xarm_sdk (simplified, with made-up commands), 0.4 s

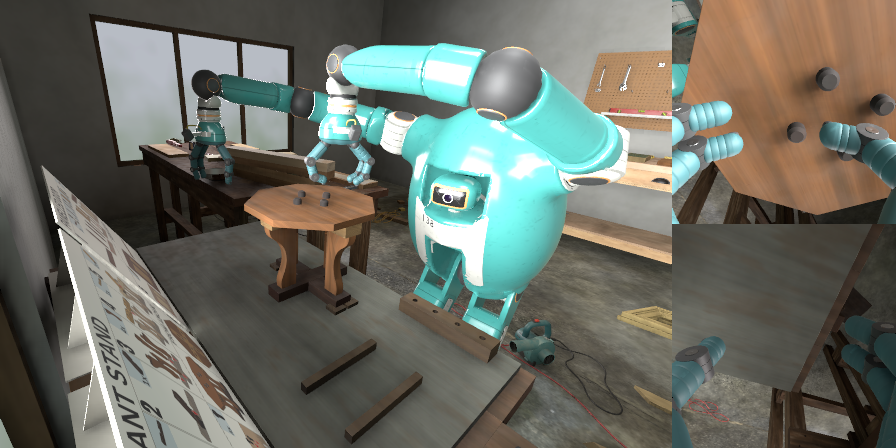R 516 -512 1018, 1 1 -100, 38 -93 0, 87, tips 0 -53 145, 12 52 146, -12 52 147. L 396 -134 1066, 2 0 -100, 92 -39 2, 53, tips 0 32 129, 12 -41 131, -12 -35 130. Base. Camera 872 387 1248, -63 -69 -36, -75 66 5
right.set_servo_cartesian([516.0, -511.6, 1017.9, -179.9, -0.6, 22.3])
right.set_gripper_position(588)
right.move_thumb(0.0, -52.8, 145.4)
right.move_index(11.5, 51.6, 146.5)
right.move_middle(-11.5, 51.5, 146.8)
left.set_servo_cartesian([396.0, -133.8, 1065.7, 178.8, -0.6, 67.0])
left.set_gripper_position(360)
left.move_thumb(0.0, 32.2, 129.1)
left.move_index(11.5, -41.4, 131.5)
left.move_middle(-11.5, -35.2, 130.3)
base.move(0.0, 0.0, 0.0)

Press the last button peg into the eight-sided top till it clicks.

right.set_servo_cartesian([516.4, -510.2, 1017.0, -179.9, -0.4, 22.3])
right.set_gripper_position(590)
right.move_thumb(0.0, -52.7, 145.5)
right.move_index(11.5, 52.0, 146.9)
right.move_middle(-11.5, 51.5, 146.7)
left.set_servo_cartesian([386.6, -25.9, 1052.3, 179.3, -0.6, 67.0])
left.set_gripper_position(310)
left.move_thumb(0.0, 31.6, 129.5)
left.move_index(11.5, -30.4, 130.5)
left.move_middle(-11.5, -31.4, 130.1)
base.move(0.1, 0.0, 0.0)
